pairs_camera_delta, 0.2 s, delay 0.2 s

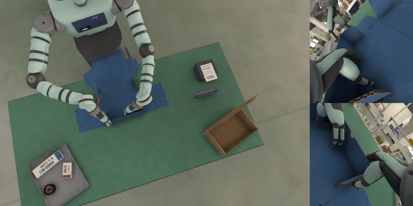R -296 101 1215, 0 25 97, 65 74 -19, 58, tips 12 4 104, 18 77 106, 3 71 105. L -153 51 1270, -1 26 97, 86 -49 14, 66, tips 13 0 105, 18 -79 105, 3 -79 105. Base. Camera 1259, 0 -25 -97

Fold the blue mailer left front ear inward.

R: position x=+14 y=+2 z=+1 rotation rx=+1.8 ry=+5.5 rz=+11.3 grip=-2 thumb thumb_x=+1 thumb_y=-2 thumb_z=+0 index index_x=+0 index_y=+1 index_z=+0 middle middle_x=+0 middle_y=-8 middle_z=+0 | L: position x=+0 y=+3 z=+13 rotation rx=+0.5 ry=-0.1 rz=+0.1 grip=-15 thumb thumb_x=-1 thumb_y=-6 thumb_z=+1 index index_x=+0 index_y=+0 index_z=+0 middle middle_x=+0 middle_y=-5 middle_z=+1 | base forward=+0 left=+0 turn_left=+0.0
